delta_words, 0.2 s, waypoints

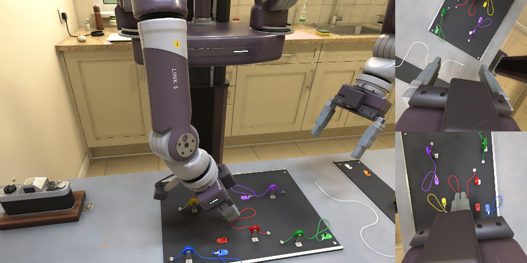R 73 419 370, 49 86 11, 22 -1 -98, 2. L 320 318 489, -41 88 -23, -49 0 87, 94. Base. Camera 454, 0 52 86, 100 -1 0

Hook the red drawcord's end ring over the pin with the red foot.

R right 1 up 47 away 1 cw 2 close 2 L away 1 B500500500
